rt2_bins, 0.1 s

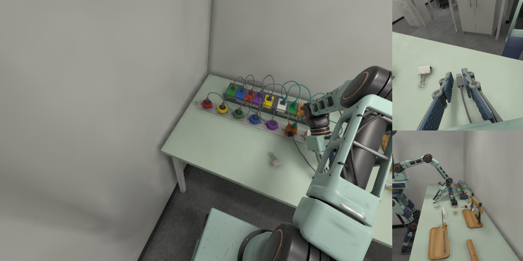R 418 -232 49, -64 -51 -57, -63 78 0, 24. Base. Camera -13 163 725, 53 22 -82, 38 -92 0

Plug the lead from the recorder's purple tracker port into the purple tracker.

0 129 128 123 128 128 128 210 128 128 128
